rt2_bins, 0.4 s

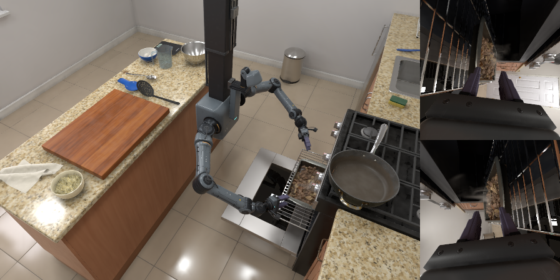R 606 -248 610, 52 82 -24, 9 -33 -94, 42. L 582 247 610, 59 -77 -24, -6 -33 94, 42. Base. Camera 747 -1294 2130, -38 59 -72, 85 53 -2

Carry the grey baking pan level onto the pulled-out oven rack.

0 126 126 127 128 128 128 142 127 128 127 128 128 128 141 128 128 128
